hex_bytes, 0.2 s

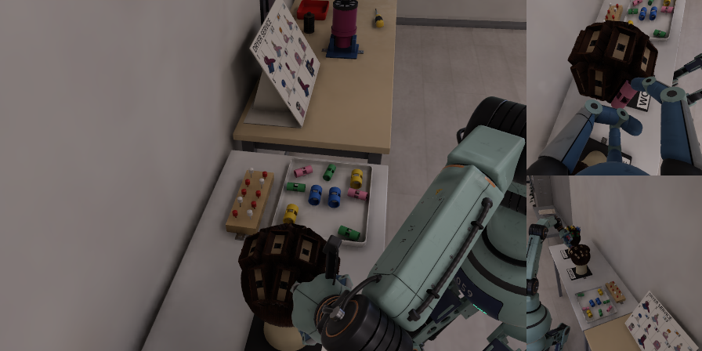R 31 643 447, -22 67 71, 77 57 -30, 51, tips 0 28 102, 32 18 147, -31 19 147. Base. Camera 867, -4 65 75, 100 5 0

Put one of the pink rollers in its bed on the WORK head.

7FE8008257E37E57FFBF5800800800800800800800800800800800800
